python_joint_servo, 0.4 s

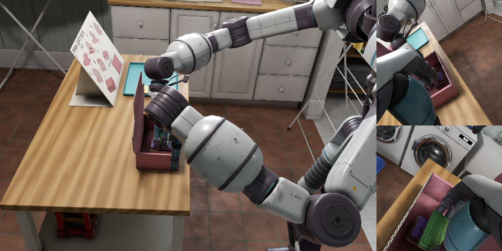R joints 68 32 -69 85 88 -63 -47, 681 -9 901, -1 0 -100, 2 100 0, 70, tips 21 13 154, 30 104 155, 6 104 155. L joints 54 42 -30 98 90 -94 -54, 633 222 1050, 0 0 -100, 5 100 0, 119, tips 21 14 152, 30 -129 154, 6 -130 155. Torso joints 549. Base. Camera 646 1052 1772, -4 -79 -61, -100 1 6
right.servo_j([1.193, 0.553, -1.202, 1.490, 1.543, -1.094, -0.812])
right.gripper.move(0.070)
right.move_thumb(0.021, 0.013, 0.154)
right.move_index(0.030, 0.104, 0.155)
right.move_middle(0.006, 0.104, 0.155)
left.servo_j([0.936, 0.741, -0.531, 1.713, 1.565, -1.634, -0.948])
left.gripper.move(0.119)
left.move_thumb(0.021, 0.014, 0.152)
left.move_index(0.030, -0.129, 0.154)
left.move_middle(0.006, -0.130, 0.155)
torso.move(0.549)
base.move(0.000, 0.000, 0.000)

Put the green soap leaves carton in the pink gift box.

right.servo_j([1.176, 0.547, -1.203, 1.474, 1.536, -1.080, -0.829])
right.gripper.move(0.056)
right.move_thumb(0.021, 0.022, 0.153)
right.move_index(0.030, 0.097, 0.155)
right.move_middle(0.006, 0.101, 0.154)
left.servo_j([0.935, 0.741, -0.531, 1.712, 1.565, -1.634, -0.949])
left.move_index(0.030, -0.130, 0.153)
left.move_middle(0.006, -0.131, 0.155)
